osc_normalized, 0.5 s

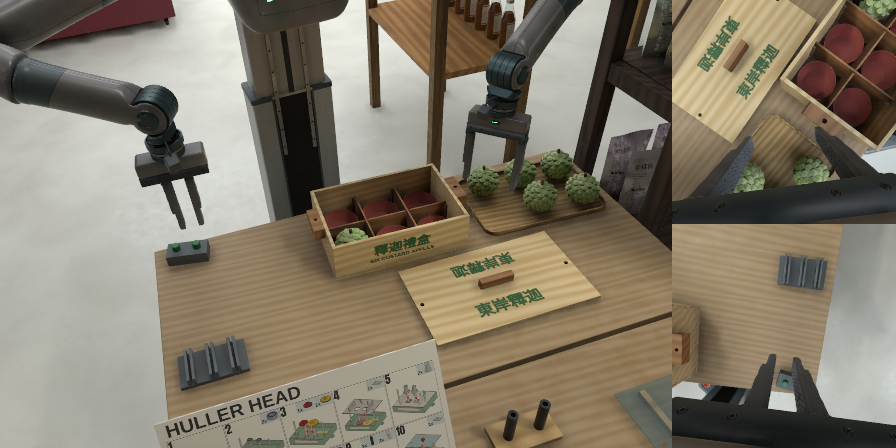R 386 -360 946, 0 1 -100, -10 -100 -1, 26. L 446 320 860, 9 -11 -99, -78 -63 0, 100. Base. Camera 1349 -341 1692, -72 22 -66, 35 93 -8

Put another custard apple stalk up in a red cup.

[0.000, 0.002, 0.001, 0.000, 0.000, 0.000, 0.59, 0.053, 0.700, -0.100, 0.000, 0.000, 0.000, -0.56, 0.000, 0.000, 0.000]
